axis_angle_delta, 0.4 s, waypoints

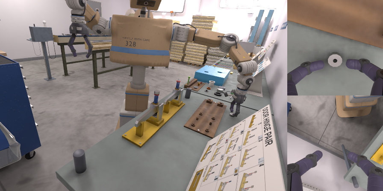R 357 -290 1147, 0 0 -100, 12 99 0, 50, tips 0 -33 146, 0 33 147. L 298 629 834, 0 0 -100, -97 26 0, 38, tips 0 27 130, 0 -27 130. Base. Camera 1149 36 1311, -91 1 -42, -2 100 8

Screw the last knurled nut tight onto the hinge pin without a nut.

right position: 0.0 0.0 0.0; gripper: 5.0; thumb: 0.0 -0.1 -0.1; index: 0.0 0.0 0.0
left position: 0.0 0.0 -1.4; rotation: 0.20 -0.98 0.00 0.1; gripper: 3.8; thumb: 0.0 0.0 0.0; index: 0.0 0.0 0.0
base: 0.0 0.0 0.0
